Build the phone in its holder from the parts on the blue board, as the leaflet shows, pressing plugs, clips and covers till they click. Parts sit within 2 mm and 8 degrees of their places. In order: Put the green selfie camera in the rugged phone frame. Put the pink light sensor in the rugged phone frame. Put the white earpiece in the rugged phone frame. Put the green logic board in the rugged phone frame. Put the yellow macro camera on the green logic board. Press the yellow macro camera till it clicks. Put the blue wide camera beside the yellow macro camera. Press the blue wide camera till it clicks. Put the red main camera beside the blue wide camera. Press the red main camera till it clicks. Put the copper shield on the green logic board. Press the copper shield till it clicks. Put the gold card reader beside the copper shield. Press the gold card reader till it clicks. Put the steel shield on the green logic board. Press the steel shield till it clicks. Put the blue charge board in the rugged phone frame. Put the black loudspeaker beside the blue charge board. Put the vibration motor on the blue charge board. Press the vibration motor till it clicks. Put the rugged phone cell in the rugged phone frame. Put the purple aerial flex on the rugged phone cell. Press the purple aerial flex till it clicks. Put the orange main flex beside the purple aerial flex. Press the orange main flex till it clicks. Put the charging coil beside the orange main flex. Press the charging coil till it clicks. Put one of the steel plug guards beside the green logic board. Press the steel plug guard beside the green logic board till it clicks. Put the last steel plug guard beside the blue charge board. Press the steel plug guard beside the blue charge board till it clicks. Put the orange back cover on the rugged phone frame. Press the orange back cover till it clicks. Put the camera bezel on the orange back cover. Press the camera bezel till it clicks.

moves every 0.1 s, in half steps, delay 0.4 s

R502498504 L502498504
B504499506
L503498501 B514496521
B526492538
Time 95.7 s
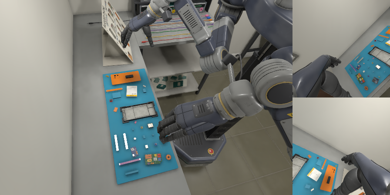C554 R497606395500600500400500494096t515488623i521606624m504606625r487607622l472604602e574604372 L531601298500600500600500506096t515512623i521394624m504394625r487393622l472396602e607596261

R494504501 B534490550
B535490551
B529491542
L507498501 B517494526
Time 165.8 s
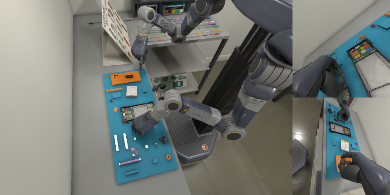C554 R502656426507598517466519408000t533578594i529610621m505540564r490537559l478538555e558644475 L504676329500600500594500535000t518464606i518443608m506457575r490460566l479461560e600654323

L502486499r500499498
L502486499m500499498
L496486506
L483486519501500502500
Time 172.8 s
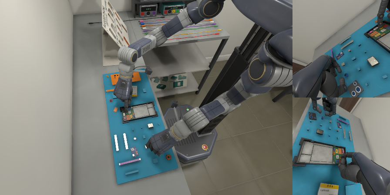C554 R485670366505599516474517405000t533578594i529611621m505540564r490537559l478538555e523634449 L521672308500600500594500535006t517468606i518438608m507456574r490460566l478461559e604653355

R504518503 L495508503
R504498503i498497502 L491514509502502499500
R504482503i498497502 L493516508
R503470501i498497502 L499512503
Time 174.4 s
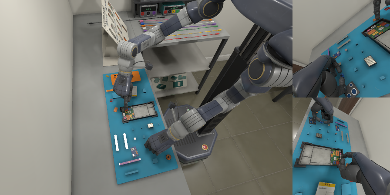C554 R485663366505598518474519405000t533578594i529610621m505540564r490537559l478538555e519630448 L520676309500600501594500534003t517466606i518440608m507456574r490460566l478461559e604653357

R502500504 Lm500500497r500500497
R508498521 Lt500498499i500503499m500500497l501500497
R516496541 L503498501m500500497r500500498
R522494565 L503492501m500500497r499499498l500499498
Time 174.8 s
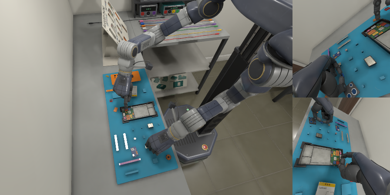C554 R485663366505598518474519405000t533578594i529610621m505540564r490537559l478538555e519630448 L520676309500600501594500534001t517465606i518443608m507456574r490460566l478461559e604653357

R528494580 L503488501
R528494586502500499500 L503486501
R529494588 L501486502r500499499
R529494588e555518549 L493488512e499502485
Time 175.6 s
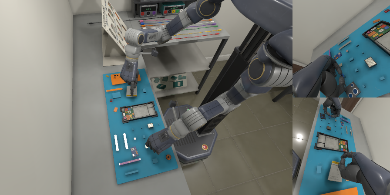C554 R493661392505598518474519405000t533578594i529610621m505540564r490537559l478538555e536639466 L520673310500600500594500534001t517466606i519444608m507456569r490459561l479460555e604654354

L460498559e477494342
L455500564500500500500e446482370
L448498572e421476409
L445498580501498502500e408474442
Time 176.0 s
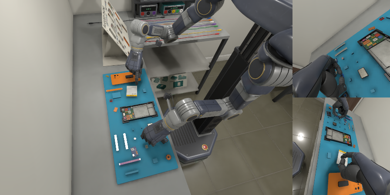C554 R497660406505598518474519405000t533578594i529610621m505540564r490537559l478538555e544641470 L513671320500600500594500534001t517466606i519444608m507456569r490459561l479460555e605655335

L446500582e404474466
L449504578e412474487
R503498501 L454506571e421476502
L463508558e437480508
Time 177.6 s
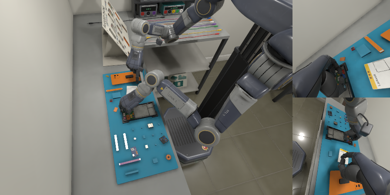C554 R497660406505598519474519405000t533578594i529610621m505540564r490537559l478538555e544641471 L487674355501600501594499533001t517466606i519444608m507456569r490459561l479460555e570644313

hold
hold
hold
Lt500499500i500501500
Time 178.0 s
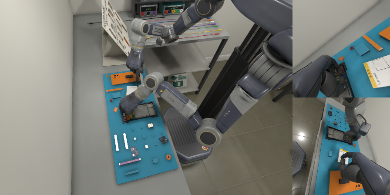C554 R497660406505598519474520405000t533578594i529610621m505540564r490537559l478538555e544641471 L487676355502600503595497531001t517466606i519444608m507456569r490459561l479460555e571645313

Lt499500500i500501500
Lt500502500i500498500
Lt500503500i500497499
Li499496500m500500501r500500501
Lt501500500m500500502r500500502l500500502
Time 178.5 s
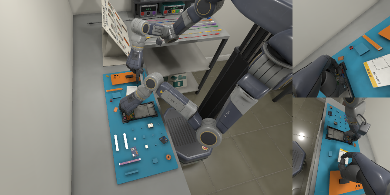C554 R497660406505598519474520405000t533578594i529610621m505540564r490537559l478538555e544641471 L487676355502600503595497530001t517466606i518444608m507456569r490459561l479460555e571645313

L503496501l500501503
L503492501t500499500i500499500m500500502r500500502
L502484499m499500502r500500502l500501502
L502480499m499500502r500500502
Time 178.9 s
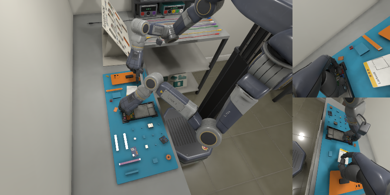C554 R497660406505598519474520405000t533578594i529610621m505540564r490537559l478538555e544641471 L487676355502600503595497530005t517468606i518441608m507456569r490459561l479460555e571645313

L504482494500504500500m500500502l501500501
L509488482501508502500m500500502r500501501
L517494467501514502500r500501501
L525496455498522501500
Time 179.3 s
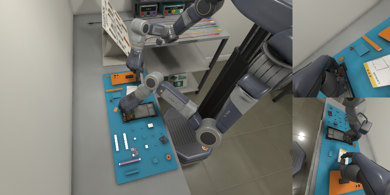C554 R497660406505598519474520405000t533578594i529610621m505540564r490537559l478538555e544641471 L487674355502600503595497530005t517467606i518439608m506456572r490459564l478461558e570644313

L529492444498526501500e552508475
L531492436498530501500
R498500487 L534492432498532501500
R492502464 L534492432498532501500
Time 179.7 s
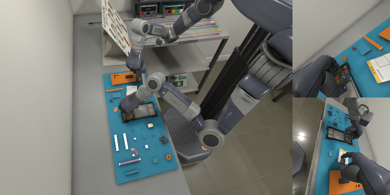C554 R497660406505598519474519405000t533578594i529610621m505540564r490537559l478538555e544641471 L489672351502600503597498524005t517467606i518439608m506456574r490459565l479461559e574645311

R486504438 L533492431498532501500
R479504415 L533492431500532500500e543492475
R475506403 L532492433500532500500e537488471
R475506399 L530492439498530501500e531488472
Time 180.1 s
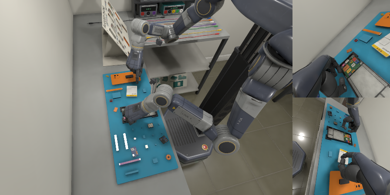C554 R497660404505598519474520405000t533578594i529610621m505540564r490537559l478538555e541641469 L496670336501600501600499500005t517467606i518439608m506456574r490460566l479461559e590648306

R478504408 L525494450498524501500e522488476
R483502428 L520496464498518501500
R490502456 L514496478500510500500
R496500482 L507498492500504500500
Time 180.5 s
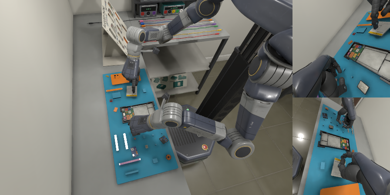C554 R492662385506598519474520406000t533578594i529610621m505540564r490537559l478538555e528636459 L503668322500600501597500476005t517467606i518439608m506456574r490460566l479461559e599646301

hold
R502500504
hold
hold
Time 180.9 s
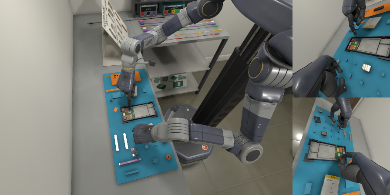C554 R488663371506598519474520406000t533578594i529610621m505540564r490537559l478538555e522633452 L506668314500600500594500465005t517467606i518439608m506456574r490460566l479461559e602645299

hold
hold
R502498504 L501498502
hold
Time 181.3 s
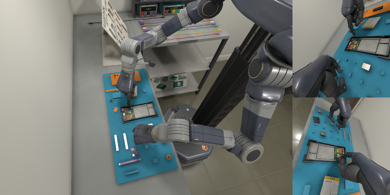C554 R488663371505598519474520405000t533578594i529610621m505540564r490537559l478538555e522633452 L506668315500600500594500465005t517467606i518439608m506456574r490460566l479461559e602645299

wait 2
R502516499
R502530499
R503530501
R503520501
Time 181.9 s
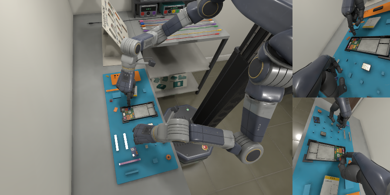C554 R488663372505598519474520405000t533578594i529610621m505540564r490537559l478538555e523633452 L506668315500600500594500465005t517467606i518439608m506456574r490460566l479461559e602645299

R503516501
R503514501
R502518504
R502528504500500500500
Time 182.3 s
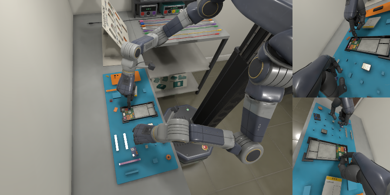C554 R488668371505598519474520405000t533578594i529610621m505540564r490537559l478538555e524635452 L506668315500600500594500465005t517467606i518439608m506456574r490460566l479461559e602645299

R502538504i500499501
R504546503i500498501
R504542505
R504536505i499496502
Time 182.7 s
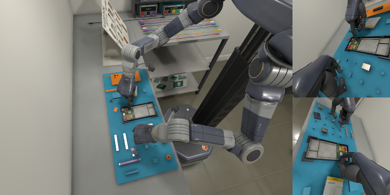C554 R488670371504599516474516405000t533578594i529611621m505540564r490537559l478538555e527637453 L507667315500600500594500465005t517467606i518439608m506456574r490460566l479461559e601645299

R504518505e480486494
R504498503i498496502
R504482503i498495503
R505470502i498494503
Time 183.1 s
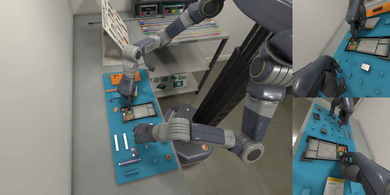C554 R488672371504599511474511404000t533578594i530613619m505540564r490537559l478538555e529638453 L507667315500600500594500465005t517467606i518439608m506456574r490460566l479461559e601645299

R505460502i499495502
R504458503i500500499
R503474501i501502499
Ri501503499
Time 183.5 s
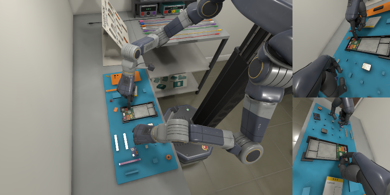C554 R488668371505598517474517405000t533578594i528609622m505540564r490537559l478538555e525635453 L506668314500600500594500465005t517467606i518439608m506456574r490460566l479461559e601645299

hold
R501498502
R503498505 L500500504t500502500i499497500
R506496517 L491500513500496500500
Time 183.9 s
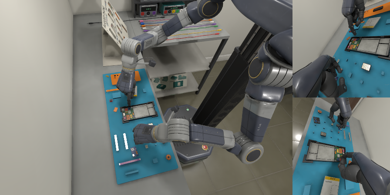C554 R488663371505598518474519405000t533578594i529609622m505540564r490537559l478538555e523633452 L506668315500600500594500465005t517467606i518439608m506456574r490460566l479461559e602645299

R509496533500502500500 L482500527500492500500
R514494553 L467502542500488500500
R519490571500504500500 L455502555500484500500
R523488584500504500500e544518550 L447504565498480501500
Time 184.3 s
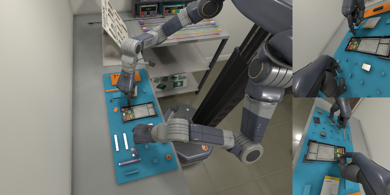C554 R489662373505598518474519405000t533578594i529610622m505540564r490537559l478538555e523633453 L505668316500600500594500466007t517469606i518437608m506456574r490460566l479461559e601645299

R524488591500504500500 L444504572498478501500
R525488592502504499500 L441504575501478502500
R527488593501504497500 L440506573501478502500e421482511
R527486593501504497500 L440506573499478503500
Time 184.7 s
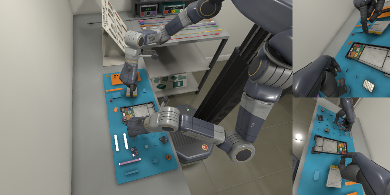C554 R492661387505598518471519406000t533578594i529610622m505540564r490537559l478538555e532637462 L496669327501600500597499477008t517469606i518436608m506456574r490460566l479461559e591645300

R524486591502504499500 L440504573499478503500
R523488584 L442506573500478500500
R521490576500502500500 L444506572500478500500
R517492558e533502517 L446506568501480502500
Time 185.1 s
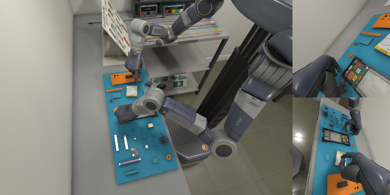C554 R497658407507598517468519407000t533578594i529610622m505540564r490537559l478538555e545642470 L482670343500600500600500494008t517469606i518436608m506456574r490460566l479461559e574641303

R511494541502502499500 L454504560501482502500
R506496522 L464502546501486502500
L475502532501490502500
L487502515
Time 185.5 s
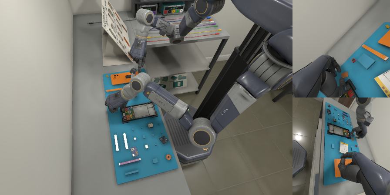C554 R501656423506598517466518408000t533578594i529610622m505540564r490537559l478538555e556644474 L469672358501600500600499510008t517469606i518436608m506456574r490460566l479461559e556636312

R504498498 Le492492502
hold
L504498498
hold
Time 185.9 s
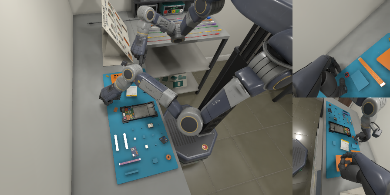C554 R502655426507598518466519408000t533578594i529610622m505540564r490537559l478538555e557644475 L463672366500600500598500518008t517469606i518436608m506456574r490460566l479461559e550632319

R502500499
L504500498
R503500496
hold
hold
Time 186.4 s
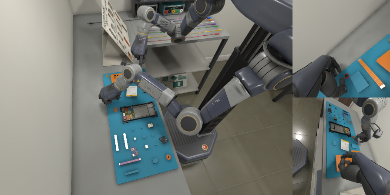C554 R502655426507598518466519408000t533578594i529610622m505540564r490537559l478538555e557644475 L463672366500600500598500518008t517469606i518436608m506456574r490460566l479461559e549632319

hold
L500512504
L497522508
L499522507
L501514502
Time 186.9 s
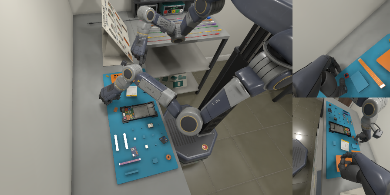C554 R502655426507598518466519408000t533578594i529610622m505540564r490537559l478538555e557644475 L463672366500600500598500518008t517469606i518436608m506456574r490460566l479461559e549632319

L502508499
L502504499
hold
L502500499
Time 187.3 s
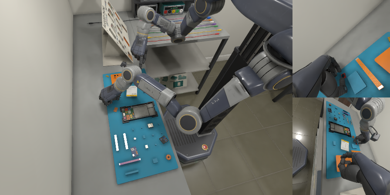C554 R502655426507598518466519408000t533578594i529610622m505540564r490537559l478538555e557644475 L463677367500600500598500518008t517469606i518436608m506456574r490460566l479461559e549632320

hold
hold
Lt500496500i500505500
Lt500495500
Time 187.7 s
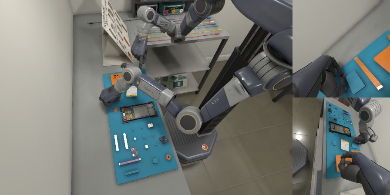C554 R502655426507598518466519408000t533578594i529610622m505540564r490537559l478538555e557644475 L462678367500600500598500518008t517469606i518436608m506456574r490460566l479461559e549633320

Li501505500
Li501506499
Lt500503500i500501499
Lt500501499i500503498m500500499r500500499l500500499
Lm500500497r500500497l500500498
Lt500498499i500503499l500500497
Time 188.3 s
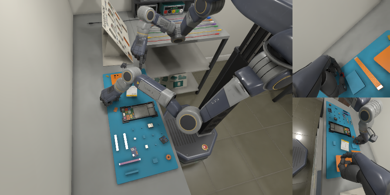C554 R502655426507598518466519408000t533578594i529610622m505540564r490537559l478538555e557644475 L462678367500600500598500518002t517465606i518440609m506456574r490460566l479461559e549633320

Lm500500497r500500497
L502492499m500500497r500499498l500499498
L502486499
L502478499r500499499
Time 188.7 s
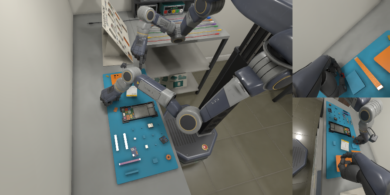C554 R502655426507598518466519408000t533578594i529610622m505540564r490537559l478538555e557644475 L462678367500600500598500518003t517467606i518442607m506456572r490460564l479461558e549633320

L505472497500498500500
L524472486500494500500
L546480471501490497500
L570490457501484497500e545528469
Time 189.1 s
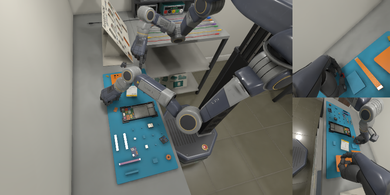C554 R502655426507598518466519408000t533578594i529610622m505540564r490537559l478538555e557644475 L462676367500600500598500517003t517467606i518442608m506456569r490459561l479460555e549632320

L584500448499482498500e560536469
L578510454501484497500
L559516465501488497500
L531512481499492498500
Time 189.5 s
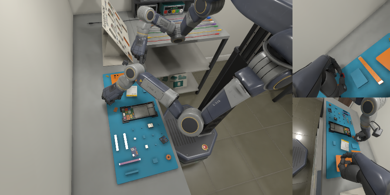C554 R502656426507598518466519408000t533578594i529610622m505540564r490537559l478538555e557644475 L469671363501600500597499523003t517467606i518442608m506456568r490459561l479460555e555636316

L511504495
hold
hold
L501506497503504501500
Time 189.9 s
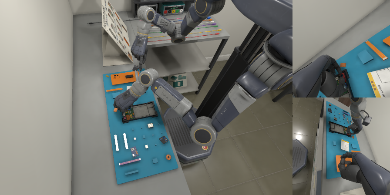C554 R502655426507598518466519408000t533578594i529610622m505540564r490537559l478538555e557644475 L484673354502600501594498534003t517467606i518442608m506456568r490459561l479460555e566642313

L501512497505508502500
L501510497505508502500
L501506497504506500500
hold
